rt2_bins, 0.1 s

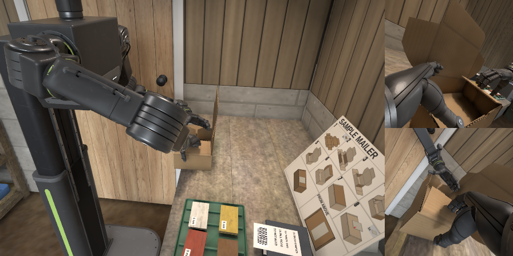R 371 81 908, 11 28 -95, 25 92 30, 62, tips 13 2 105, 17 77 105, 3 76 105, -10 77 102, -23 78 91. L 366 266 907, -3 -95 -31, -97 10 -22, 81, tips 13 31 89, 18 -110 90, 3 -111 91, -10 -111 88, -24 -101 74. Base. Camera 465 -686 1440, -9 87 -48, 99 11 2

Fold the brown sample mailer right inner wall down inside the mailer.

0 131 130 125 126 129 138 55 128 128 128 128 128 129 128 128 128 128 128 128 128 128 128 128 128 128 128 128 128 0 128 128 128 128 128 128 128 128 128 128 128 128 128 128 128 128 128 128
